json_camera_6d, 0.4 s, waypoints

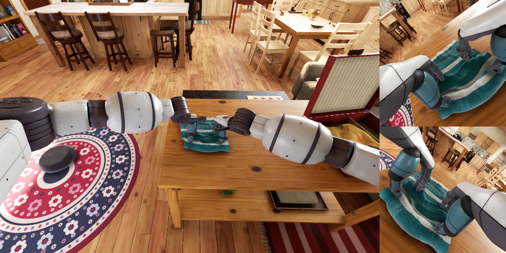R 148 49 839, -5 67 74, -17 -74 66, 51, tips 21 23 153, 30 94 155, 6 94 155. L 11 50 850, 5 81 58, -18 58 -80, 50, tips 22 -26 153, 29 -94 154, 6 -98 154. Base. Head 0 45. Camera 1449, 0 -71 -71
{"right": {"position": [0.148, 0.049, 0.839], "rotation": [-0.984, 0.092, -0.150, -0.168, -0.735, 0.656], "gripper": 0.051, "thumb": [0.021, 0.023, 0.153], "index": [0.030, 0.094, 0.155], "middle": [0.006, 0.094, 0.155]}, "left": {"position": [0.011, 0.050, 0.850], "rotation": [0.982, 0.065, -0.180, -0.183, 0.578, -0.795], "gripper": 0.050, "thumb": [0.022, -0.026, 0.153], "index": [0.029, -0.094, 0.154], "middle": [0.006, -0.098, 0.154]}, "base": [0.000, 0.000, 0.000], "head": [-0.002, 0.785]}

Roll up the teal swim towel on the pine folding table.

{"right": {"position": [0.147, 0.038, 0.826], "rotation": [-0.982, 0.091, -0.163, -0.177, -0.730, 0.660], "gripper": 0.059, "thumb": [0.022, 0.018, 0.153], "index": [0.030, 0.098, 0.155], "middle": [0.006, 0.097, 0.154]}, "left": {"position": [0.012, 0.038, 0.836], "rotation": [0.979, 0.071, -0.189, -0.193, 0.606, -0.772], "gripper": 0.060, "thumb": [0.021, -0.018, 0.154], "index": [0.029, -0.098, 0.155], "middle": [0.006, -0.098, 0.155]}, "base": [0.000, 0.000, 0.000], "head": [-0.002, 0.785]}
